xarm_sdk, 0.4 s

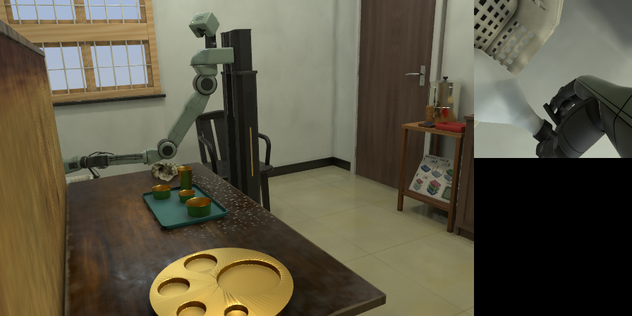R 882 -198 699, 55 -84 2, 84 54 -6, 53, tips 20 16 149, 31 91 150, 8 85 150, -14 50 71. Base. Camera 719 1914 1185, -37 -89 -25, -92 40 -5
arm.set_servo_cartesian([881.6, -198.0, 699.0, -66.0, 86.5, -122.9])
arm.set_gripper_position(388)
arm.move_thumb(20.2, 16.4, 149.1)
arm.move_index(30.9, 90.8, 150.1)
arm.move_middle(8.5, 85.3, 149.7)
arm.move_ring(-13.5, 50.3, 70.6)
base.move(0.0, 0.0, 0.0)

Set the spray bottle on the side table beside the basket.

arm.set_servo_cartesian([881.2, -199.2, 689.5, -67.6, 86.5, -124.5])
arm.set_gripper_position(277)
arm.move_thumb(17.9, 27.1, 148.2)
arm.move_index(30.9, 85.6, 149.5)
arm.move_middle(8.2, 80.2, 149.0)
arm.move_ring(-13.5, 50.3, 70.7)
